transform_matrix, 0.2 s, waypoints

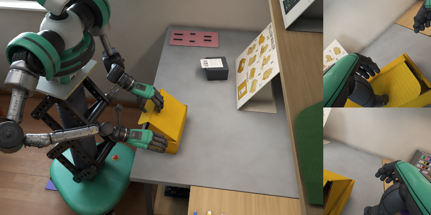R 502 -174 936, 35 39 -85, 91 7 40, 70, tips 15 4 124, 21 90 126, 4 89 125, -12 90 121, -28 91 108. L 422 -26 963, 26 5 -96, -95 -15 -26, 51, tips 15 -13 125, 21 -79 126, 4 -80 125, -12 -80 121, -27 -82 109. Base. Camera 868 -988 2000, -28 66 -70, 93 38 -1
right matrix: -0.216 0.912 0.348 0.502 0.919 0.069 0.389 -0.174 0.331 0.404 -0.853 0.936; gripper: 0.070; thumb: 0.015 0.004 0.124; index: 0.021 0.090 0.126; middle: 0.004 0.089 0.125; ring: -0.012 0.090 0.121; little: -0.028 0.091 0.108
left matrix: 0.161 -0.953 0.257 0.422 -0.987 -0.152 0.055 -0.026 -0.013 -0.262 -0.965 0.963; gripper: 0.051; thumb: 0.015 -0.013 0.125; index: 0.021 -0.079 0.126; middle: 0.004 -0.080 0.125; ring: -0.012 -0.080 0.121; little: -0.027 -0.082 0.109
base: 0.000 0.000 0.000

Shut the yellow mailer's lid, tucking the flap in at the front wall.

right matrix: -0.419 0.851 0.317 0.531 0.907 0.375 0.190 -0.169 0.043 0.368 -0.929 0.938; ring: -0.012 0.090 0.122; little: -0.027 0.091 0.109
left matrix: 0.161 -0.953 0.257 0.423 -0.987 -0.152 0.054 -0.026 -0.012 -0.262 -0.965 0.962; gripper: 0.050; thumb: 0.015 -0.014 0.125; index: 0.021 -0.080 0.125; little: -0.028 -0.082 0.109
